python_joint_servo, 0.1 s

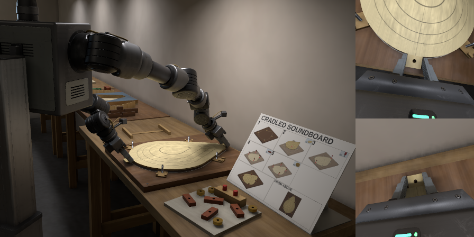R joints 71 27 -107 36 -35 -25 -39, 746 -506 49, 50 -44 -74, -66 -75 0, 40. L joints 56 -10 -101 94 -53 -64 -53, 374 -181 49, 45 -40 -80, -66 -75 0, 40. Torso joints 918. Base. Camera -862 -838 593, 91 33 -26, 35 -94 4
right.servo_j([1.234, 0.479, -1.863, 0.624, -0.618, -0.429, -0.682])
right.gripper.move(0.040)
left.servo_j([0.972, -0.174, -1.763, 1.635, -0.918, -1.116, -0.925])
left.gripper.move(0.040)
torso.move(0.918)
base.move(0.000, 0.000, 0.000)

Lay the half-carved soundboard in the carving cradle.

right.servo_j([1.225, 0.474, -1.864, 0.612, -0.608, -0.426, -0.686])
right.gripper.move(0.030)
left.servo_j([0.977, -0.171, -1.785, 1.631, -0.884, -1.108, -0.940])
left.gripper.move(0.030)
